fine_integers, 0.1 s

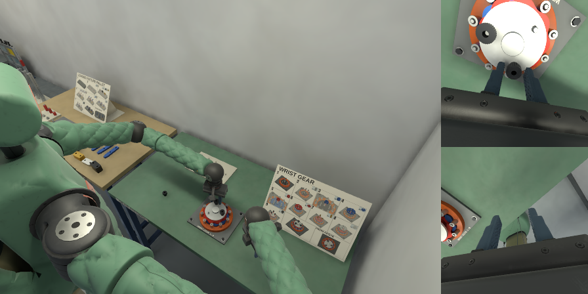R 529 -398 182, 0 0 -100, -33 -94 0, 48. L 617 -81 101, 0 0 -100, -44 90 0, 34. Base. Camera 122 -678 1159, 50 55 -67, 73 -69 -3
52896,-39824,18231,-30938,5269,35,4758,61670,-8072,10057,7066,-30579,8,3401,0,0,0

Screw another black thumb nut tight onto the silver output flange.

52909,-39824,18240,-30946,5272,50,4758,61666,-8129,10022,13771,-28196,-3,3401,-1,4,3
